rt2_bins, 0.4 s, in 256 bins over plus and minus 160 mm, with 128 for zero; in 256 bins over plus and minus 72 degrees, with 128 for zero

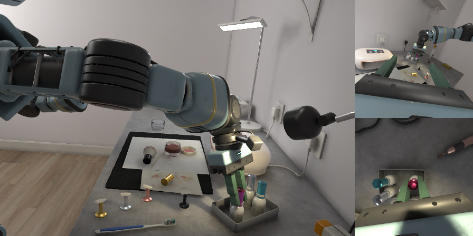R 451 -658 68, -1 -37 -93, -100 4 0, 21. L 483 -226 204, 8 -100 1, -100 -8 2, 85. Camera -94 -929 433, 72 63 -29, 68 -73 7

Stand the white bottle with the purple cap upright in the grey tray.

0 128 128 127 128 128 128 172 128 128 128 128 128 128 58
